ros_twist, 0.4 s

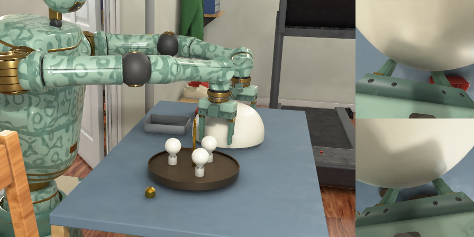R 615 35 43, -2 -2 -100, 97 -24 -1, 81. L 675 269 42, 2 2 -100, -97 25 -1, 81. Base. Camera 732 -1356 526, -16 94 -29, 98 17 2

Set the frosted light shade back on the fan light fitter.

right_twist: {linear: {x: 0.000, y: -0.002, z: 0.171}, angular: {x: 0.00, y: 0.00, z: 0.00}}
right_gripper: {position: 0.080}
left_twist: {linear: {x: -0.002, y: -0.002, z: 0.174}, angular: {x: 0.00, y: 0.00, z: 0.00}}
left_gripper: {position: 0.081}
cmd_vel: {linear: {x: 0.000, y: 0.000}, angular: {z: 0.000}}
